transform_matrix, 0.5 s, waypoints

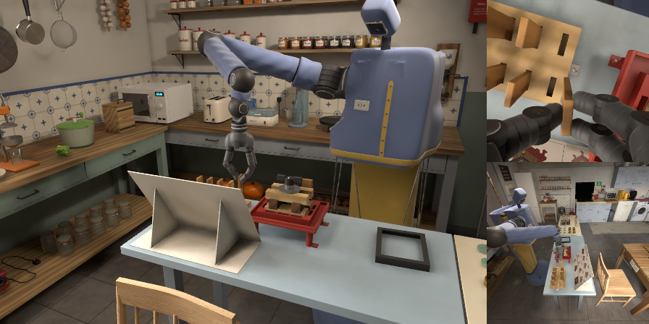R 630 -349 1018, 2 0 -100, -39 92 0, 3, tips 0 -14 176, 15 12 178, -15 11 178. Base. Camera 1665 417 1520, -76 -55 -33, -58 81 -3
matrix: -0.920 -0.392 0.015 0.630 -0.392 0.920 0.005 -0.349 -0.016 -0.002 -1.000 1.018; gripper: 0.003; thumb: 0.000 -0.014 0.176; index: 0.015 0.012 0.178; middle: -0.015 0.011 0.178
base: 0.000 0.000 0.000

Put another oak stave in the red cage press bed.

matrix: -0.498 -0.867 0.003 0.563 -0.867 0.498 0.004 -0.276 -0.005 -0.001 -1.000 1.069; gripper: 0.000; thumb: 0.000 0.014 0.161; index: 0.015 -0.010 0.168; middle: -0.015 -0.011 0.167
